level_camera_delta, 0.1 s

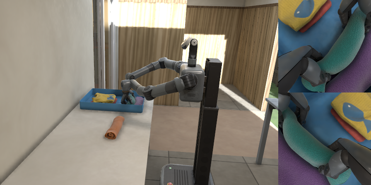R -43 769 2206, 60 80 -7, -79 57 -20, 15, tips 17 31 123, 25 63 125, 6 63 125, -14 63 121. L -56 772 2037, 60 80 -6, 74 -58 -34, 16, tips 17 -30 123, 25 -63 124, 6 -63 124, -14 -59 121. Base. Camera 1605, 1 30 95, 100 -3 0

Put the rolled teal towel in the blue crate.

R496500501501500505510t500493500i501507500m500508500r499507500 L497500499501500504501t500503500i500496500m500495500r499491500 B500500500
